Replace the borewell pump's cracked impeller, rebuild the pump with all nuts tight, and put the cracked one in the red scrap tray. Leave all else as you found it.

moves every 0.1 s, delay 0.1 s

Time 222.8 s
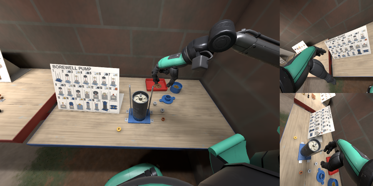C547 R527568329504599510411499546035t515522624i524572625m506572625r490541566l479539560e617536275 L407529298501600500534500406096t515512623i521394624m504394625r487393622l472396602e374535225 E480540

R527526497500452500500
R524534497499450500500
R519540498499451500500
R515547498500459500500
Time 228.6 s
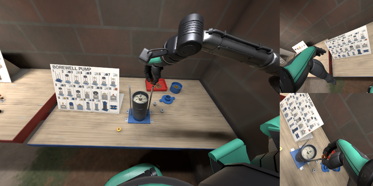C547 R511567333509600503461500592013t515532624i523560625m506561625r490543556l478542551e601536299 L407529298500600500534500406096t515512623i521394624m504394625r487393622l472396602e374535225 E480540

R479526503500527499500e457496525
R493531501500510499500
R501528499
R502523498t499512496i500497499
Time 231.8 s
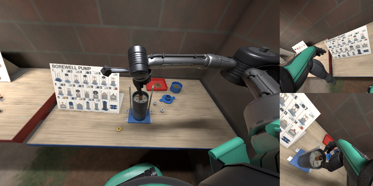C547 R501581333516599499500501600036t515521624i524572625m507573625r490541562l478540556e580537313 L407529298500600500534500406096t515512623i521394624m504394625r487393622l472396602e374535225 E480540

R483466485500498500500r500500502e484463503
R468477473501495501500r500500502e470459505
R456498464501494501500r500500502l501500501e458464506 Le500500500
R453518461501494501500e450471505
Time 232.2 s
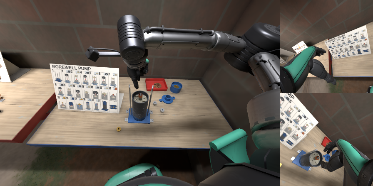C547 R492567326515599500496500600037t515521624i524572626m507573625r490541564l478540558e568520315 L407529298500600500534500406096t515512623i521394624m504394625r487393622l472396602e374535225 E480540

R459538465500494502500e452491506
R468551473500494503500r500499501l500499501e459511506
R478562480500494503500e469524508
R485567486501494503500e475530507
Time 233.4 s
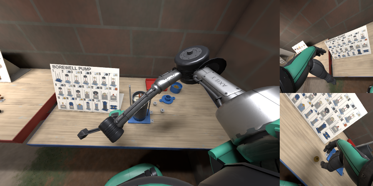C547 R471627309508600506476496597037t515521624i524572626m507573625r490540566l479539560e541542319 L407529298500600500534500406096t515512623i521394624m504394625r487393622l472396602e374535225 E480540

hold
hold
hold
R499512500
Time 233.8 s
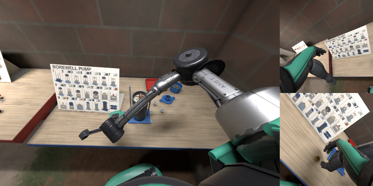C547 R471628309508600505475497597037t515521624i524572626m507573625r490540566l479539560e541543319 L407529298500600500534500406096t515512623i521394624m504394625r487393622l472396602e374536225 E480540

R498526501
R499533501e492518497
R500532501e492516497
R500522500
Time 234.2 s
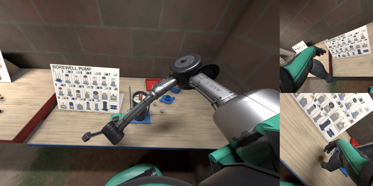C547 R471637310508600505475497597037t515521624i524572626m507573625r490540566l479539560e539548318 L407529298500600500534500406096t515512623i521394624m504394625r487393622l472396602e374535225 E480540

R500511500
hold
hold
R501502500i500501500
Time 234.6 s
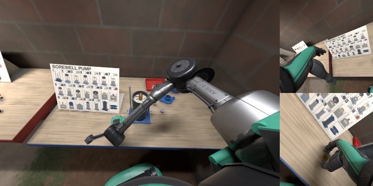C547 R470642310508600505475497597037t514521624i524572626m507573625r490540566l479539560e538551318 L407529298500600500534500406096t515512623i521394624m504394625r487393622l472396602e374535225 E480540

Rt501500501
Rt501502501i500497500m500498500
R501502500500499500500t501507500i500491500m500492500
Rt501512500i500488500m500488500
R501502501501501500500i500494500m500489500
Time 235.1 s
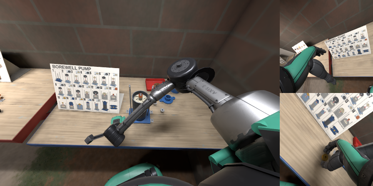C547 R470642309508600505475497597032t514522625i524569626m507570625r490540566l479539560e538551318 L407529298500600500534500406096t515512623i521394624m504394625r487393622l472396602e374535225 E480540

R501502502501502500500t501506500i500495500m499495500
Rt501506498i499497499m499498499
R501503502501499500500t502518494i499492497m499493496r500501498l500501498
R501503501501500500500t503528490i498488495m500489494r500500497l501500497
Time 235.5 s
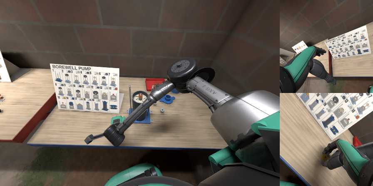C547 R471642309507600505475497597020t514526625i524560625m506562625r490540566l478539560e538551318 L407529298500600500534500406096t515512623i521394624m504394625r487393622l472396602e374535225 E480540

Rt504530489i498488496m500488495r500500497l501501497
Rm499487495r500500497l501501497
R501500502r500500497
R501490502i498487495m499487494r500500497l500500498
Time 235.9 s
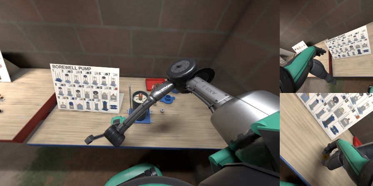C547 R471642309507600505475497597017t514529624i524560625m506562625r490540562l479540556e538552318 L407529298500600500534500406096t515512623i521394624m504394625r487393622l472396602e374535225 E480540

R500476501r500500497l500500498e505484503
R500457500t502519494i498491496m501490495l500500498e509473505
R501443500t502518495i497492497r500501497l500501498e513467505
R503436501500499499500t502520494i497491497m500489495l500501498e517464504
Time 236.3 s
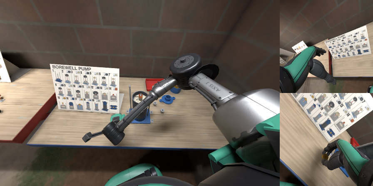C547 R471630310507600506476496597017t515529624i525559625m506563625r490540559l479540553e542543319 L407529298500600500534500406096t515512623i521394624m504394625r487393622l472396602e374536225 E480540

R504432503t502523493i497490497m499488495e520461502
R506431504t502526491i498488496m499487495r500501499l500501499e521463499
R507431506t502527490m500486494e524466497
R511432508i498487495r499501499e527468494
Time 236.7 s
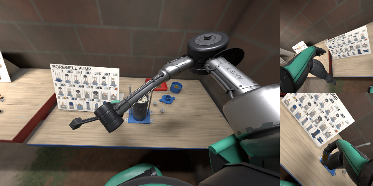C547 R472606311507600506475496597016t515529624i523559625m505563625r490541557l478541551e548531319 L407529298500600500534500406096t515512623i521394624m504394625r487393622l472396602e374535225 E480540

R514435510500497500500i497488495r499501499e533469492
R515445510500485500500
R514457510500470500500
R513470509499457500500
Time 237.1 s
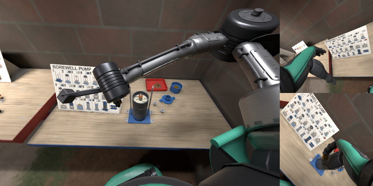C547 R477580315507600506467496594016t514529624i523559625m507563625r490542556l478542551e563519316 L407529298500600500534500406096t515512623i521394624m504394625r487393622l472396602e374536225 E480540

R512479507499449500500
R510484506500449500500e552514477
R509486507500452501500e537513480
R509488508500455501500e525513487
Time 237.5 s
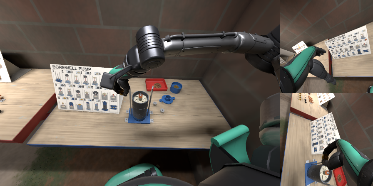C547 R482570318503600509416497554016t514529624i523559625m507563625r490542556l478542551e587523308 L407529298500600500534500406096t515512623i521394624m504394625r487393622l472396602e373536224 E480540

R510489509499456501500e515513493
R511490509499455501500e504515500
R513491511499450501500e493518508
R514492512499446501500
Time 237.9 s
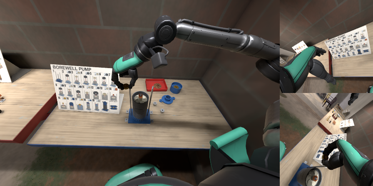C547 R487565322496599509401497484016t514529624i523559625m507563625r490542556l478542551e593530305 L407529298500600500534500406096t515512623i521394624m504394625r487393622l472396602e374536225 E480540

R515493513499444500500
R515496513499444500500
R516498513499443499500e460500520
R516501513499444499500e457493518
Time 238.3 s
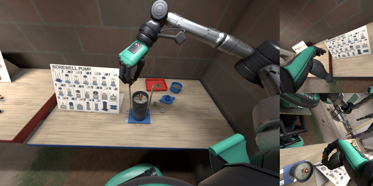C547 R493562326490599504434497425016t514529624i523559625m507563625r490542556l478542551e584533311 L407529298500600500534500406096t515512623i521394624m504394625r487393622l472396602e374536225 E480540

R514502513500449499500e461495514
R512504511500454499500e464497511
R510507509500456498500e470480505
R508509506500458498500e472456499 Le500498499
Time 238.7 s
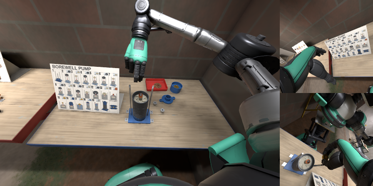C547 R499563331489599497501497400016t514529624i523559625m507563625r490542556l478542551e569531317 L407529298500600500534500406096t515512623i521394624m504394625r487393622l472396602e374535225 E480540

R507511505500460498500e473448493
R506513505500458499500e470456492
R504516504500454500500t501527490i498489496m499485493r500501500e474469492
R502522502500463499500e481488497
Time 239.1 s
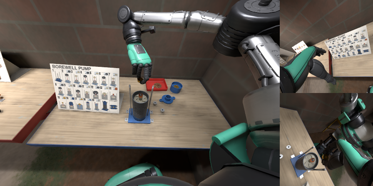C547 R502567333494599492558497418016t514529624i523559625m507563625r490542556l478542551e558514315 L407529298500600500534500406096t515512623i521394624m504394625r487393622l472396602e374535224 E480540

R501529500500481499500e489503502
R501531500e495510504
R501526500e499509503
R500517500
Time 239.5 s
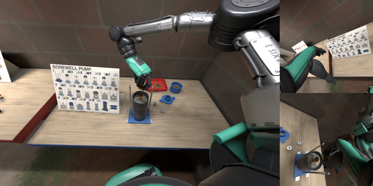C547 R502578334498599490582496442016t513529624i523559625m506563625r490543556l478542551e553513315 L407529298500600500534500406096t515512623i521394624m504394625r487393622l472396602e374535224 E480540

R499509499t501518494i499493498m499488495
R500504499
hold
R500500500
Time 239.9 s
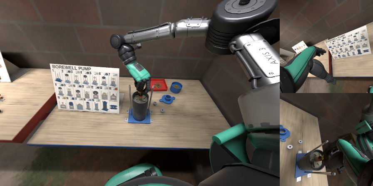C547 R502583333498600491582496442017t513529624i523559625m506563625r490543556l478542551e552515316 L407529298500600500534500406096t515512623i521394624m504394625r487393622l472396602e374535224 E480540

hold
hold
R501501501501500500500
R502503502502500500500
R502506502
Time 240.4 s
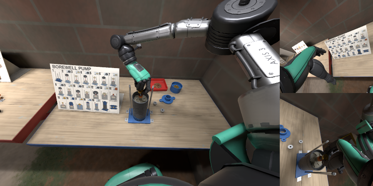C547 R503584334498600491582497442017t513529624i523559625m506563625r490543556l478542551e552515316 L407529298500600500534500406096t515512623i521394624m504394625r487393622l472396602e374535224 E480540

R501508501
R500507501
R500505500
R500502500
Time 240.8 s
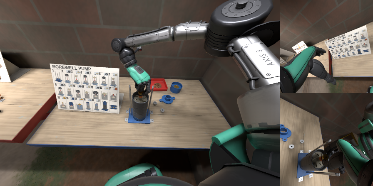C547 R503587334498600492582497442017t513529624i523559625m506563625r490543556l478542551e552516316 L407529298500600500534500406096t515512623i521394624m504394625r487393622l472396602e374535224 E480540

hold
R500500500
hold
hold
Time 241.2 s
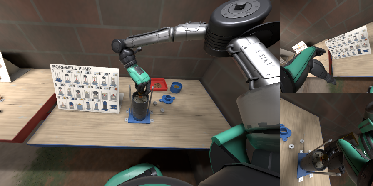C547 R503587334498600492582497442017t513529624i523559625m506563625r490543556l478542551e552516317 L407529298500600500534500406096t515512623i521394624m504394625r487393622l472396602e374535224 E480540

R500500500500507500500
R501500499500519500500e505500500
R502500499500534500500
R502499499500548500500t502520494i499492497m500487494e524504499
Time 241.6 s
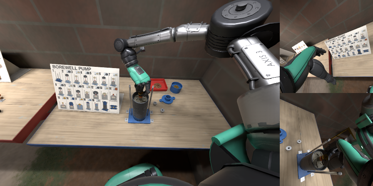C547 R503588334497600493570497429017t513529624i523559625m506563625r490543556l478542551e553517317 L407529298500600500534500406096t515512623i521394624m504394625r487393622l472396602e374535224 E480540

R501499498500557500500t502523492i498491496m500486493e538511498
R501499497500560500500t502525491i498489495m500485492
R501499497500561500500t503526491i498489496m500484492e555515490
R500499497499561500500i498490496
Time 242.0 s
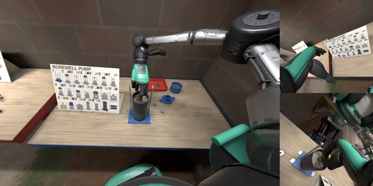C547 R503588334493600498497498400016t513529624i524558624m506563625r490543556l478542551e567520315 L407529298500600500534500406096t515512623i521394624m504394625r487393622l472396602e374535224 E480540

R499499497499561501500
R498498497500561501500
R498499497500559500500
R497499498500556500500
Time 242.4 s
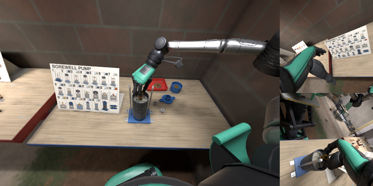C547 R503588333494600504422498438016t513529624i523558624m508563625r490543556l478542551e589524306 L407529298500600500534500406096t515512623i521394624m504394625r487393622l472396602e374535224 E480540

R497499498500551501500
R497499498501545501500
R498499499501540501500
R497499499500538500500
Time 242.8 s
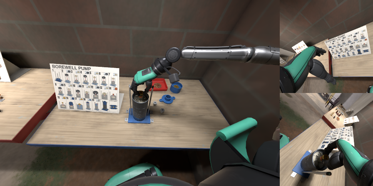C547 R503588332498600507400498503016t512529624i523557624m508563625r490543556l478542551e602525296 L407529298500600500534500406096t515512623i521394624m504394625r487393622l472396602e374535224 E480540

R497500500500538499500e504504498
R498500500500539499500e499512504
R499499501501540500500t505527490i499492497m498483492e494512509
R499499501501545499500
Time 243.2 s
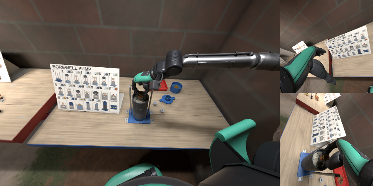C547 R502588333502600507416498555016t512530624i523557624m508564625r490543556l478542551e604527295 L407529298500600500534499406096t515512623i521394624m504394625r487393622l472396602e374535224 E480540

R499499501501550499500
R499499502501555499500
R499499503501558499500
R500499503501560498500e438486532
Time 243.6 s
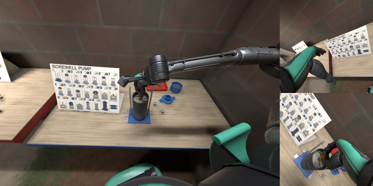C547 R501588333506600503484498599016t514530624i524558624m508563625r490543556l478542551e587524308 L407529298500600500534500406096t515512623i521394624m504394625r487393622l472396602e374535224 E480540

R501499504501561498500
R501499503500561498500t505526490e441488518 Le500501500
R502499503500561498500e443473507
R503498503500561498500e448466499
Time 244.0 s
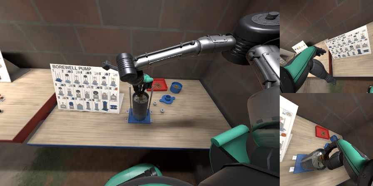C547 R501588334506600498557498582016t515530624i524558624m508563625r490543556l478542551e569521315 L407529298500600500534500406096t515512623i521394624m504394625r487393622l472396602e374535225 E480540

R503497502500560498500e457474496
R503497502500552498500e470484496
R502497501500541499500e480491497
R502496501500534500500e488495498
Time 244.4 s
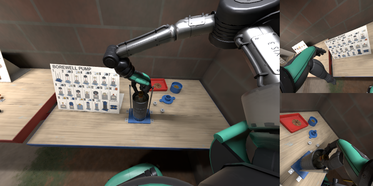C547 R502588334504600493598497518016t515529624i524558624m508563625r490543556l478542551e552510314 L407529298500600500534500406096t515512623i521394624m504394625r487393622l472396602e374535225 E480540

R502496501500530500500e486487494
R502496500500521499500e486482491
R502496500500510500500i498492497m497482490e492488494
hold
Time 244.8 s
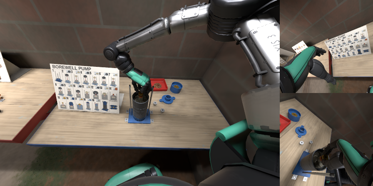C547 R502588334502600493598497482016t515530624i524558624m508563625r490543556l478542551e546506312 L407529298500600500534499406096t515512623i521394624m504394625r487393622l472396602e374535225 E480540

hold
R500496499500498500500t502523492i498493498m498485493
R499496497500496500500t501510497i499497499m499494497
R499496497500486500500t500499500i501500500m501500500
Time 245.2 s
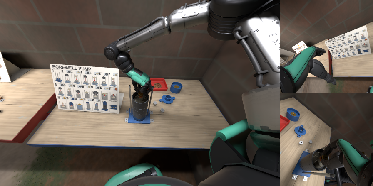C547 R502588334502600492599497484016t516529624i524559625m507563625r490543556l478542551e545505311 L407529298500600500534499406096t515512623i521394624m504394625r487393622l472396602e374535224 E480540

R499496497500475500500t499499500i500500499m501501500
R500497497500459500500t499499500i500501499m501502500e507486493
R501498499500446501500t499498499i499501499m500503499
R501500500499439501500t499496500i499503500m500505500e524483490
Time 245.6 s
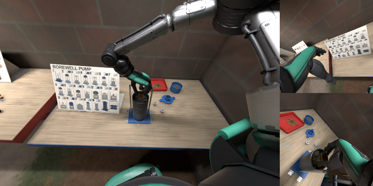C547 R502587334505600494596497526021t516527624i525562625m508565625r490543556l478542551e547502310 L407530298500600500534500406096t515512623i521394624m504394625r487393622l472396602e374536225 E480540

R500501498499438501500i499506500r500500503l500500503e537496495
R499501498500438500500t499499500m499502500r500497506l501498505e553512501
R499501498500438501500t499501500i500503501r500499504l501497504e564523500
R499501498500438501500r500498504l501498504e572533495
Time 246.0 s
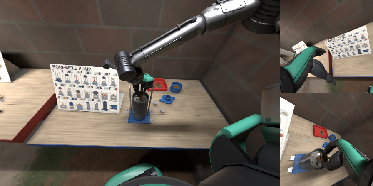C547 R502587334509600500531497595029t515524624i524568625m507568625r490541561l479540555e568503308 L407529298501600500534499406096t515512623i521394624m504394625r487393622l472396602e374536225 E480540

R499500497500438502500r500498503l500499504e578545487
R500500498500440502500t500501500r500499503l500500503
R501500498501443502500r500500502
R500499499501448502500r500500502
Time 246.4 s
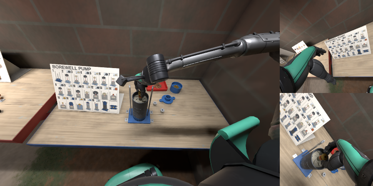C547 R502587333506600506448498586028t515525624i524568626m506568625r490540564l478539559e595518301 L407529298500600500534500406096t515512623i521394624m504394625r487393622l472396602e373536225 E480540

R500500499501454501500r500500502
R500500500500457501500
R500500500499459501500
R501500501500460502500e505518499
